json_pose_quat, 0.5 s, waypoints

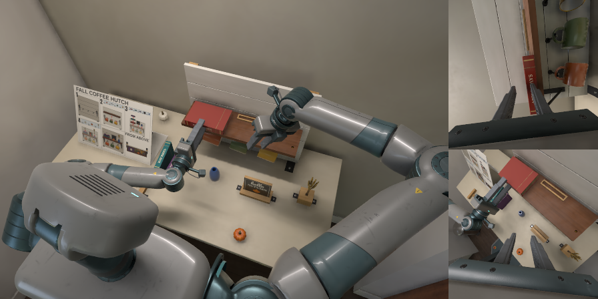R 560 -108 411, 4 35 -93, 58 -77 -27, 40. L 654 143 295, 100 0 0, 0 0 -100, 39. Base. Camera 13 -217 1200, 52 22 -83, 35 -93 -2
{"right": {"position": [0.560, -0.108, 0.411], "rotation": [0.165, -0.938, -0.294, -0.075], "gripper": 0.040}, "left": {"position": [0.654, 0.143, 0.295], "rotation": [0.501, -0.502, 0.497, -0.501], "gripper": 0.039}, "base": [0.000, 0.000, 0.000]}

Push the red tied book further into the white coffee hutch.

{"left": {"position": [0.666, 0.143, 0.295], "gripper": 0.040}}
